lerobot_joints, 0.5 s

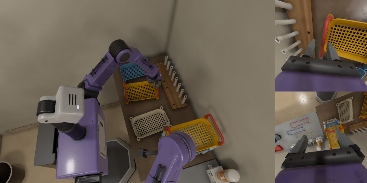R joints 155 36 67 89 16 -142 107, 390 -166 1398, 0 0 -100, 0 100 0, 94. L joints 137 17 -15 105 19 -17 55, 510 409 949, 27 2 -96, -96 5 -26, 40. Torso joints 834. Base. Camera 292 -225 2051, 5 47 -88, 99 -15 -2
{"right_j1.pos": 155.1, "right_j2.pos": 36.4, "right_j3.pos": 67.4, "right_j4.pos": 89.5, "right_j5.pos": 16.2, "right_j6.pos": -142.1, "right_j7.pos": 107.1, "right_grip.pos": 100, "left_j1.pos": 136.6, "left_j2.pos": 17.2, "left_j3.pos": -15.3, "left_j4.pos": 105.2, "left_j5.pos": 18.9, "left_j6.pos": -17.0, "left_j7.pos": 54.7, "left_grip.pos": 42, "t1.pos": 834.1, "forward.pos": 0.0, "left.pos": 0.0, "turn_left.pos": 0.0}

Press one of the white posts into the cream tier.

{"right_j1.pos": 155.3, "right_j2.pos": 36.5, "right_j3.pos": 67.4, "right_j4.pos": 89.6, "right_j5.pos": 16.2, "right_j6.pos": -142.0, "right_j7.pos": 107.2, "right_grip.pos": 100, "left_j1.pos": 135.7, "left_j2.pos": 13.1, "left_j3.pos": -11.5, "left_j4.pos": 99.5, "left_j5.pos": 7.4, "left_j6.pos": -16.3, "left_j7.pos": 40.4, "left_grip.pos": 42, "t1.pos": 834.0, "forward.pos": 0.0, "left.pos": 0.0, "turn_left.pos": 0.0}
